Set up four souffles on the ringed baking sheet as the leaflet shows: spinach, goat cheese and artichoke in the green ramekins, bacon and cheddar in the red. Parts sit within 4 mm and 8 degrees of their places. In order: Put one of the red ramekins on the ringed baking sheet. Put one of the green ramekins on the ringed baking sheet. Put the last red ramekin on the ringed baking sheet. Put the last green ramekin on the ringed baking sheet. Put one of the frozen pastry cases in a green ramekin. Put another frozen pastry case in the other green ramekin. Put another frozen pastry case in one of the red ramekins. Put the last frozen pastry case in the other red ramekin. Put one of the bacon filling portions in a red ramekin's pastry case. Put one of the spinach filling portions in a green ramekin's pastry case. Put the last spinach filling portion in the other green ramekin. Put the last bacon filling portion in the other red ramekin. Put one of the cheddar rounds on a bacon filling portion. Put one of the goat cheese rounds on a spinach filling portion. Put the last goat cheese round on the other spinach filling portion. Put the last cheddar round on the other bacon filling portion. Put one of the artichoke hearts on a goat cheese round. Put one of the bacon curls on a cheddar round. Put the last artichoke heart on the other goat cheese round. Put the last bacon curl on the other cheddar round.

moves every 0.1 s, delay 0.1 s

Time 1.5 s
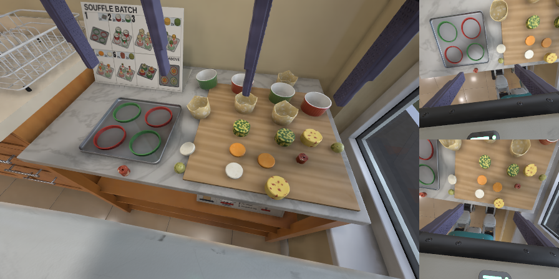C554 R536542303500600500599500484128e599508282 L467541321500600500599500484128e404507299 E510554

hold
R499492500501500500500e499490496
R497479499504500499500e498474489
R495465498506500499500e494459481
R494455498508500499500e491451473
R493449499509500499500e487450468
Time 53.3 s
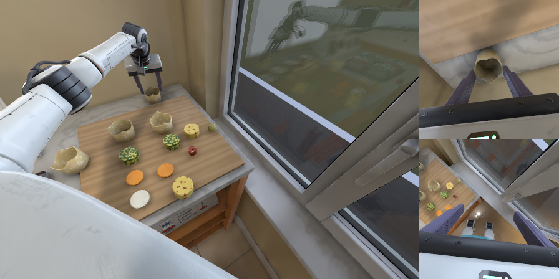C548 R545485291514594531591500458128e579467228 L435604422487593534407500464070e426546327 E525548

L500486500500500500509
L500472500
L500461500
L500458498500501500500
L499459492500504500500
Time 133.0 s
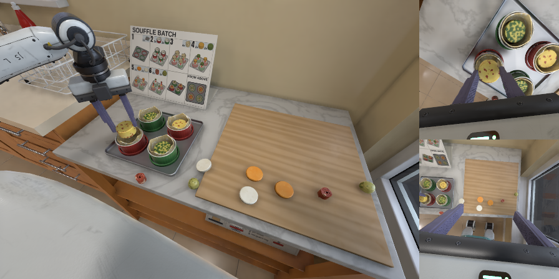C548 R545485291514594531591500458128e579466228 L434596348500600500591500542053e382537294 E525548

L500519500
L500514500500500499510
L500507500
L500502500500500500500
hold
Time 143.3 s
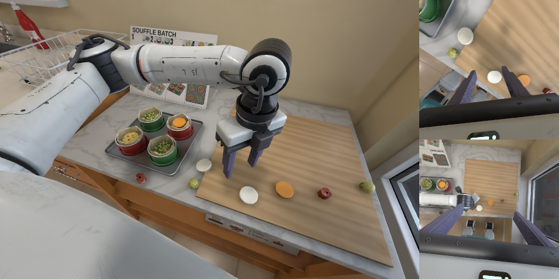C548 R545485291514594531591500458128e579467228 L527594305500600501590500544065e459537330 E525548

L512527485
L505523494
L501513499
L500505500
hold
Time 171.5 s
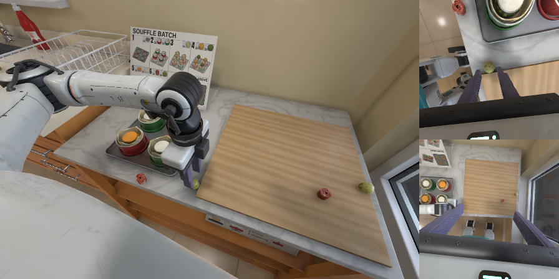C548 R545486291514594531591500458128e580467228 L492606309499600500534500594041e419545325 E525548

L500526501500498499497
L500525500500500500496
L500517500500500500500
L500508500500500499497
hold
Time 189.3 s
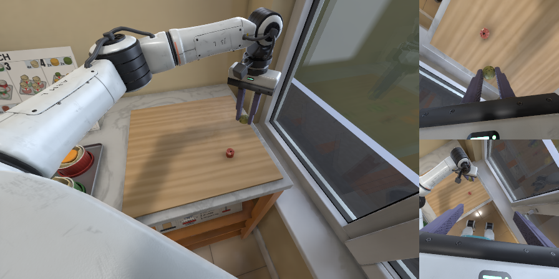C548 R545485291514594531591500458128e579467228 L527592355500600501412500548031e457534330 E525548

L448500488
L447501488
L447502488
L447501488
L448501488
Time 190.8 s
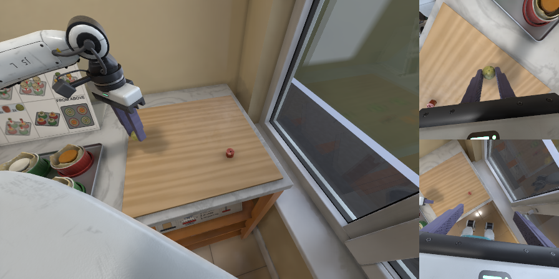C548 R545485291514594531591500458128e579467228 L442592336500600501412500548032e381536293 E525548

L449500489
L449500489
L448500489e484500456
L448500489e489501458
L449500489e492501461
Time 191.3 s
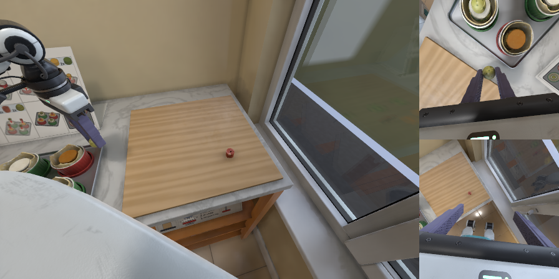C548 R545485291514594531591500458128e579467228 L414593330501600501412500548032e371535268 E525548

L448500489e495501465
L448500489500501501500
L448500488
L449500488
L449500489e501501480
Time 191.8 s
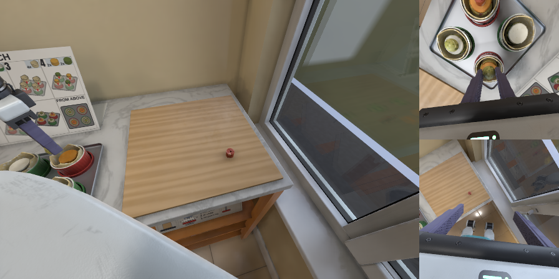C548 R545485291514594531591500458128e579467228 L385592323500600500413500549032e370534250 E525548

L449500489e501502484
L451501489e501501488
L461502492
L473503495
L486502497
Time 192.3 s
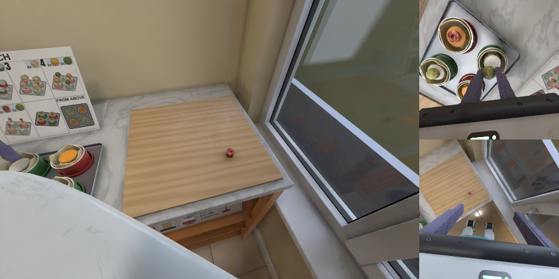C548 R545485291514594531591500458128e579467228 L362593318500600500413500549032e370535244 E525548

hold
L500500500500500500500
hold
L501502501
L501511501
L500520500
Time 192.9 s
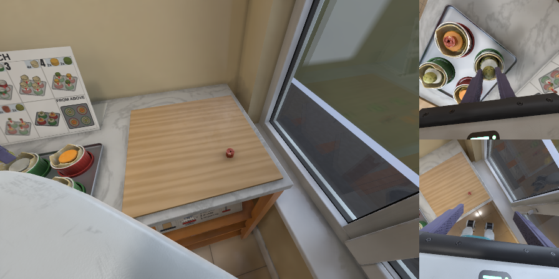C548 R545485291514594531591500458128e579467228 L361594318500600500413500549032e370535243 E525548

L500520499
L500515500500500500514
L500507500500500500508
L500502500
hold
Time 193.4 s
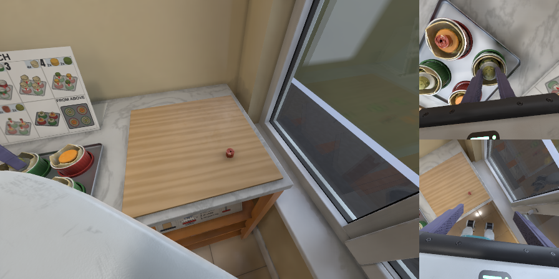C548 R545485291514594531591500458128e579467228 L361602318500600500413500549032e370535243 E525548

L500500500
hold
hold
hold
L501486500e500502501
L504473501500500500503e500500502
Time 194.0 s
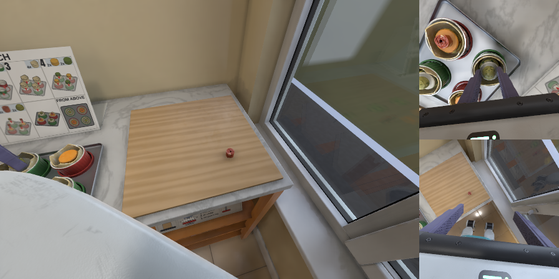C548 R545485291514594531591500458128e579467228 L362600318500600500413500549040e370536243 E525548

L518471502e500498503
L533477503
L545487505
L552496506
L554500506e499501517
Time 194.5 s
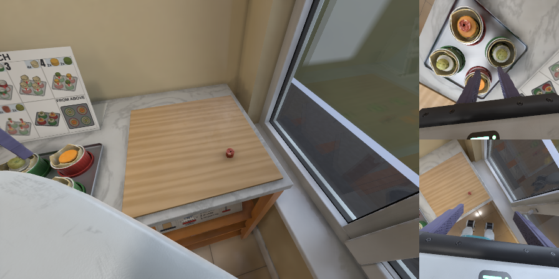C548 R545485291514594531591500458128e579467228 L380590320499600500413499549043e370534246 E525548

L554500506e499503520
L554500506e500501525
L554500505e501501529
L555501505
L555501506
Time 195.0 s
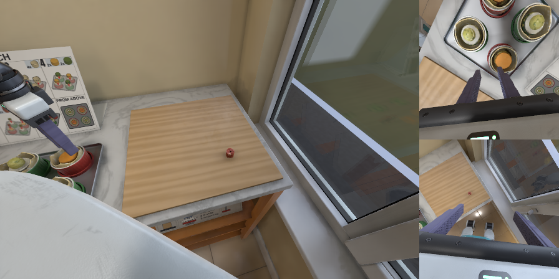C548 R545485291514594531591500458128e579467228 L410590323499600500413499549043e370535261 E525548

L554500506
L554500506
L554500506
L554500506500499499500
L554500506
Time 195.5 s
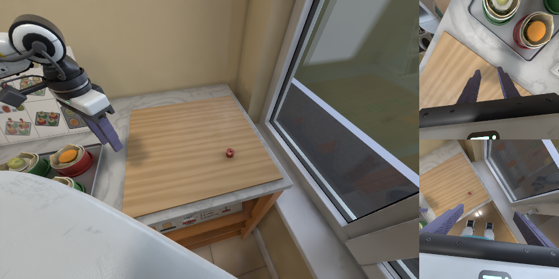C548 R545485291514594531591500458128e579467228 L440590327500600500413500549043e378535287 E525548

L554500506
L554500506e535501547
L554500506e538500544
L554500506e542500541
L554500506e545501537
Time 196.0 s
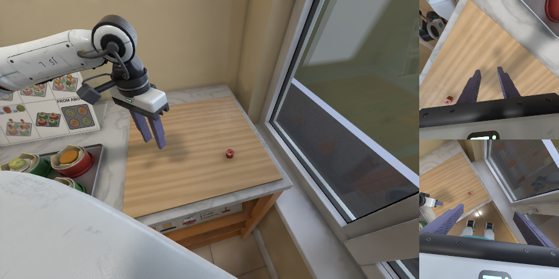C548 R545486291514594531591500458128e580467228 L470591330500600500412500548043e398537313 E525548

L554500505e548500533
L554500505e549498526
L554500506
L554500507
L554500506
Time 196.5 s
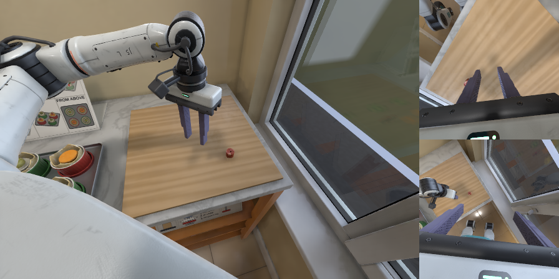C548 R545485291514594531591500458128e579467228 L499590333499600500412500548043e426536327 E525548

L553503505
L546513505
L536524505
L520528503
L508526501
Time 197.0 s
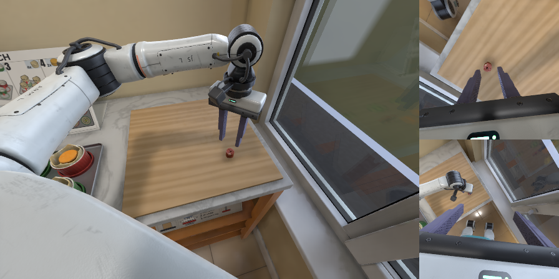C548 R545485291514594531591500458128e579467228 L521599335499600500412500548043e447539330 E525548

L501515501
L499506501
hold
L500500500
L500501500500500500497
L500508500500500500496
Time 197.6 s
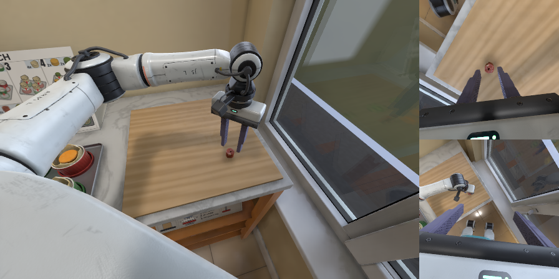C548 R545485291514594531591500458128e579467228 L522603336500600500412500548043e447541330 E525548

L500515500
L500518500
L500517500500500500497
L500514500
L500511500500500500497
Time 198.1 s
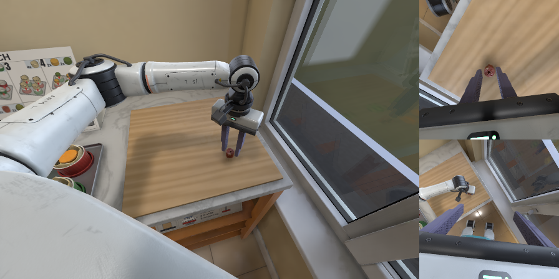C548 R545485291514594531591500458128e579467228 L522611336500600500412500548036e447545330 E525548

L500506500
L500502500500500500497
hold
L500500500500500500497
hold
hold
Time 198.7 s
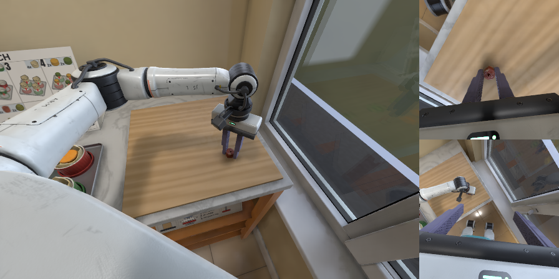C548 R545485291514594531591500458128e579467228 L522613336500600500412500548028e447546330 E525548

hold
L500487500
L500473500
L499463500
L495461499
L481467499
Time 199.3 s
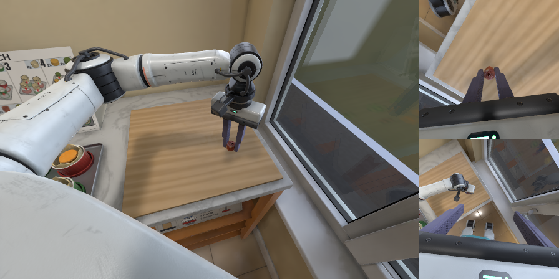C548 R545485291514594531591500458128e579467228 L521598335500600500412500548028e446539330 E525548

L466477498
L455489497
L450497497
L448500496
L447500496
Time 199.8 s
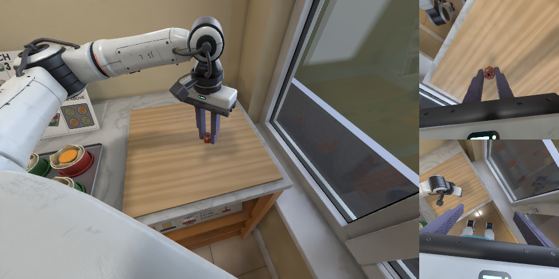C548 R545485291514594531591500458128e579467228 L497592334500600501412500548028e423538326 E525548

L448501496e451496480
L448501497e452497475
L448500497
L448500496
L448500496
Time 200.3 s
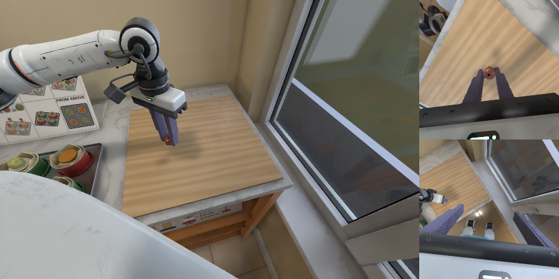C548 R545485291514594531591500458128e579467228 L468592332501600500412500548028e397537311 E525548

L447500497
L448500497
L448500496
L448500496
L448500497
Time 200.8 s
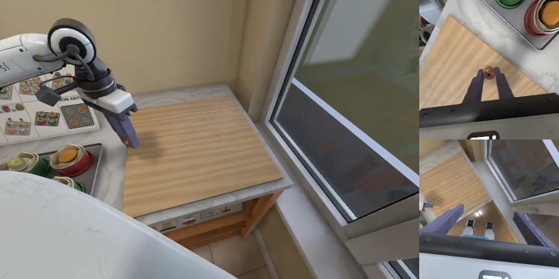C548 R545485291514594531591500458128e579467228 L439592330501600500412500548028e378535287 E525548

L448500497
L448500497
L448500496e489499461
L448500496e493502466
L449500497
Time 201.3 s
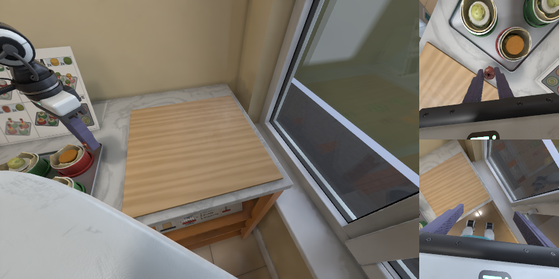C548 R545485291514594531591500458128e579467228 L411592328501600500412500548028e371534265 E525548

L451501497
L461502497
L473503498
L486502499
L495501500
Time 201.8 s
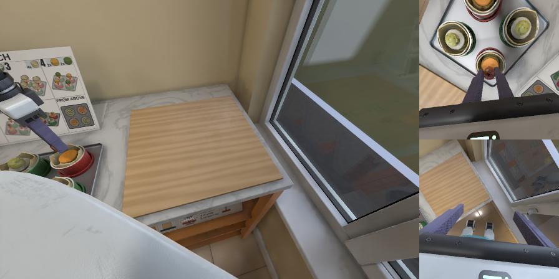C548 R545485291514594531591500458128e579467228 L393593326500600500412500548028e370533255 E525548

hold
hold
L501511500500501500500
L501522500
L500521500e500503500
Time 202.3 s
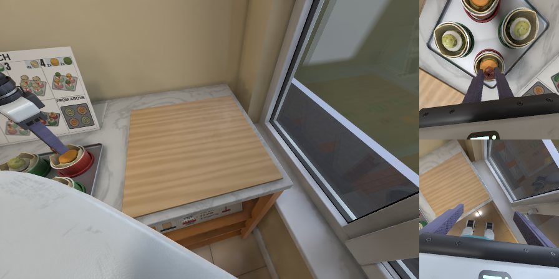C548 R545485291514594531591500458128e579467228 L392598326500600500413500549028e370533255 E525548

L500514500500500500508
L501507501
hold
hold
hold
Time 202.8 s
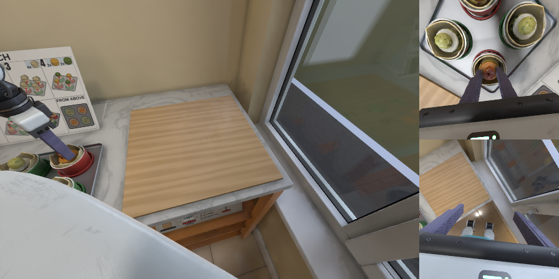C548 R545485291514594531591500458128e579467228 L393602326500600500413500549036e370534255 E525548

hold
L500486500
L499471499500500500540
L496463493499500501540
L491461485496500502540
L483465472493500503540e501484488
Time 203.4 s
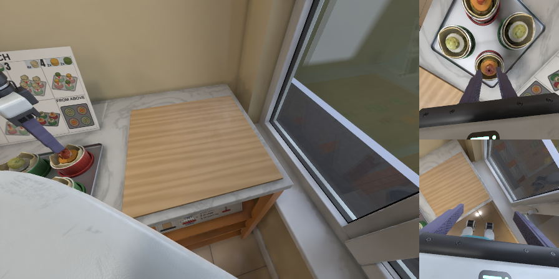C548 R545485291514594531591500458128e579467228 L391587323499600498413500549046e370533254 E525548

L477471461491500505540e503471477
L474473456490500506540e507461472
L475474457490500505534e511458473
L480479466492500504500e512464478
L485485476494500503500e510474485
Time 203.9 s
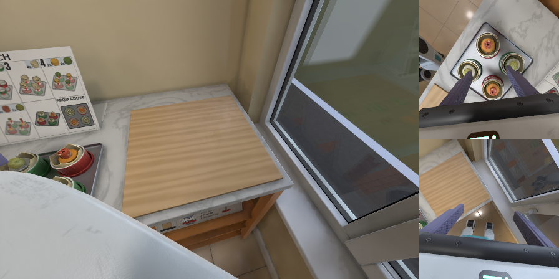C548 R545485291514594531591500458128e579467228 L378573302490598482413500549107e374514240 E525548

L492492488e506486493
hold
hold
L500501500
hold
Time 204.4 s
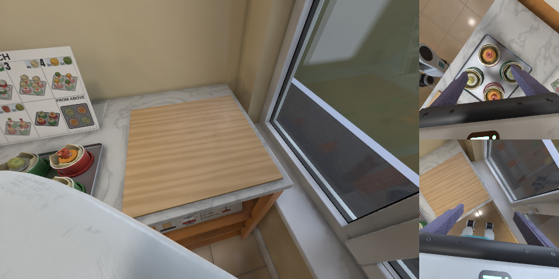C548 R545485291514594531591500458128e579467228 L376571299489597479413500549110e376510238 E525548

L500500500500500501500
hold
hold
hold
hold
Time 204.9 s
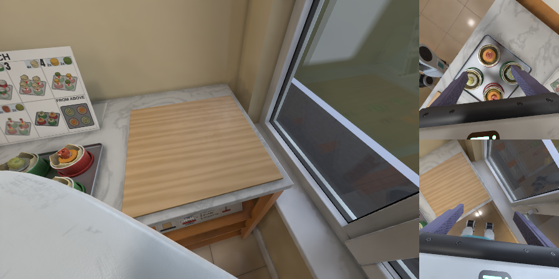C548 R545485291514594531591500458128e579467228 L376571299488597479413500549110e376510238 E525548

hold
hold
hold
hold
hold
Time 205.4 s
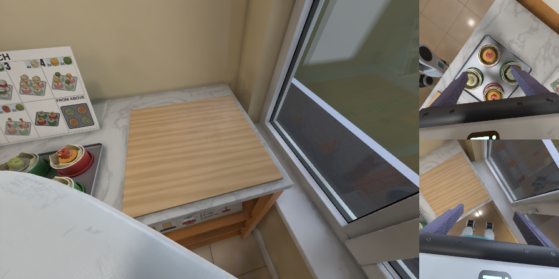C548 R545485291514594531591500458128e579467228 L376571299488597479413500549110e376510238 E525548

done
